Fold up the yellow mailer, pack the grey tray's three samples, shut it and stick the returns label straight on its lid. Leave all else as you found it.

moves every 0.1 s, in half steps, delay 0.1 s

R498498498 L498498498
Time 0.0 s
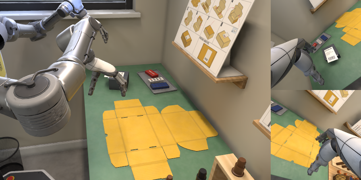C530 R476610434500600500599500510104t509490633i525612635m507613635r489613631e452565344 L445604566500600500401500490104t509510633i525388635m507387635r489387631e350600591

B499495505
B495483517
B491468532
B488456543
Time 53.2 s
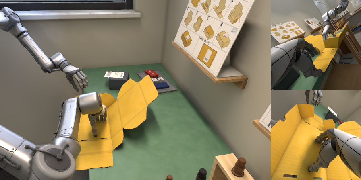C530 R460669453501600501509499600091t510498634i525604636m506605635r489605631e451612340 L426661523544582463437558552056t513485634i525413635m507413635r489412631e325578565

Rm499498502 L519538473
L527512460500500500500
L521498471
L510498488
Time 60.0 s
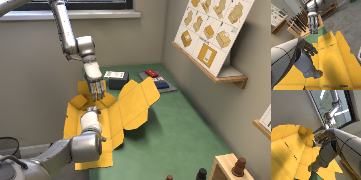C530 R469644418525574563461448576088t510499634i525604636m506603635r489603631e446571299 L455640472501600498453502588065t512490634i525409635m507408635r489408631e397531541

R562558503496502510500t502510500i500490500m500489500r500490500 L500606500e510616512
R560556504499502508500t501509500i500494500m500495500r500495500 L496600497e505612509
R553556511t501503500i500494500m500495500r500495500 L496582499
R546554518t500503500i500496500r500496500 L496560501
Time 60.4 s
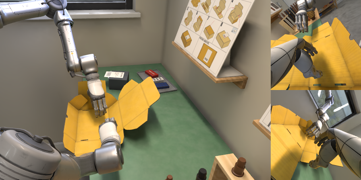C530 R483657420519576562466446577063t512511634i525591635m506590635r489591631e454573312 L456663472500600499453501589065t512490634i525409635m507408635r489408631e399555544

R522534536498502500500t500508500i500495500m500497500 L496532499
R495506554t500499500i500499500m500499500r500499500 L496520501
R475480549t500499500 L495520503
R465464528t500498500 Lt500498501m500499501
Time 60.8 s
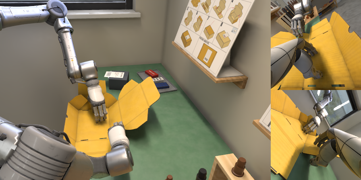C530 R488664427519576562466446577054t513517634i525586635m506587635r489588631e458579321 L456668472501600499453501588066t512491634i525409635m507409635r489408631e399561544

R457454515 Lt500497501i500499500
R449452516
R449458526t501504500 Li500498500
R454464541 Lt501496500m500498501
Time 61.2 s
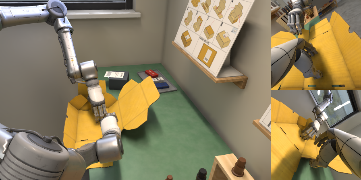C530 R480656431520577561467447578058t512513634i525587635m506587635r489588631e455579316 L456668472501600500453501588066t512492634i525410635m507409635r489408631e399561544

R470472556
R485482566t501504500 Lt501496500i500498500
R502498569
R513508567 Lt501495500m500498501
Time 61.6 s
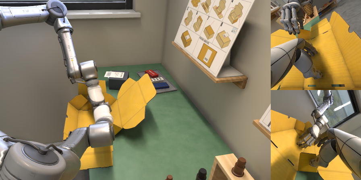C530 R473650442519577561467447578058t512513634i525587635m506587635r489588631e454585317 L456668472501600500453501588066t512491634i525409635m507409635r489408631e399562544

R511508544
Li500498501
R500500500 Lt501495501
Lt501495501
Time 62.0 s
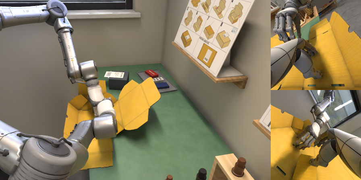C530 R475651451519577561467447578055t513516634i525587635m506587635r489588631e456589324 L456668472501600499453501588066t512491633i525408635m507408635r489408631e399562544

Lm499499501
Rt500500499
R502500502t500499500 Lt501494500
R502502502t500499500
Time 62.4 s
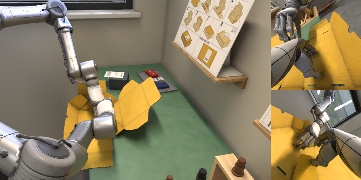C530 R475651451520577561467446578055t513516634i525587635m506587635r489588631e456589324 L456668472501600499453501588066t512490634i525409636m507408635r489408631e399561544

L496522501500500500500
Rt500499500 Li500498499
hold
hold
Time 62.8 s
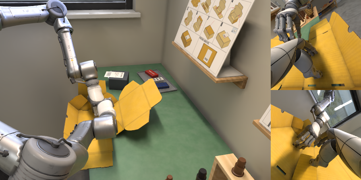C530 R476652451520577561467446578056t513515634i525587635m506587635r489588631e456589325 L456668472501600499454501589066t512490634i525409636m506408635r489408631e399562544

R476466488
R454438474500502502500t500499500 L495520503t501493501i500501501
R448444461501510508500 Lm500498502
R453466453502520514500
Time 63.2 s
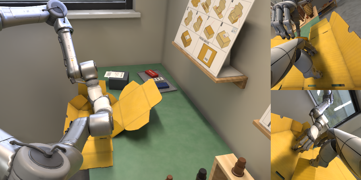C530 R471645448520577561467447578057t513514634i525587635m506587635r489588631e453591318 L456668472501600500454501589067t512491634i525407635m506408635r489408631e399562544

R458482446503526519500 Lt501495500m500500501
R461490443503530521500 Lt501488499i500505500m500503500
R461494443502530523500 Lt501478497i499511499m500506499
R461494443502532523500 Lt502471496i499515499m500508499
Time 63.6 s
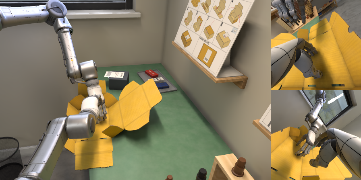C530 R462640437520579558488443581057t513514634i525587635m506587635r489588631e432612304 L456668472501600500454501589066t512491634i525407636m506409635r489408631e399562544

R461494445503532521500 Lt502475497i499513499m500506499
R460496447503532521500 Lt500488499i500507500m500499500
R458502450503530519500 Lt497507501i500502500
R452514457503530517500 Lt497519503i501499501m500498501r500506500
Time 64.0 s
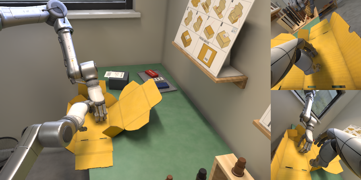C530 R454639425520581555516442580057t513514634i525587635m506587635r489588631e409626297 L456668472501600498454502589036t516468632i524415635m506415634r489408631e399562544

R442540472502532511500 Lt496526502i501495501m500496501r500502500
R433564487499534504500 Lt495531502i501492501m500493501r500499500
R426578495500534500500 Lt495533500i501491500m500493500
R427582500500532500500 Lt495531499i501491500m500494500
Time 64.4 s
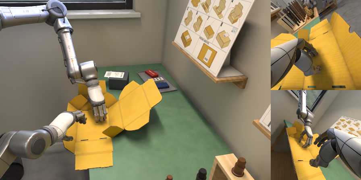C530 R445644418524582552535442574057t513514634i525587635m506587635r489588631e378640301 L456668472501600498454502589044t515474632i524415635m506413635r489411631e399562544

R440578506498530500500 Lt495529499i500497500m500498500
R459566515498526500500 Lt496523498i500502500
R495540528498518500500 Lt500503500
R529514533500510500500 Lt502486501i500505500m500502501
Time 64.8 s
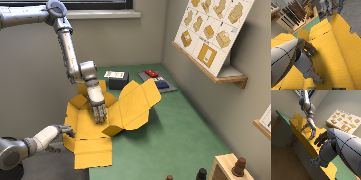C530 R431662418536582544552443563057t513514634i525587635m506587635r489588631e341647318 L456668472502600498454502589087t509508632i525404635m506405635r489408631e399562544

R547482520 Lt503481502i499506500m500503501
R552460505500498500500 Lt503479501i499507500m500504501
R551450509500494500500 Lt503480500i499506500m500506501
R551454523500494500500 Lt503481499m499507501
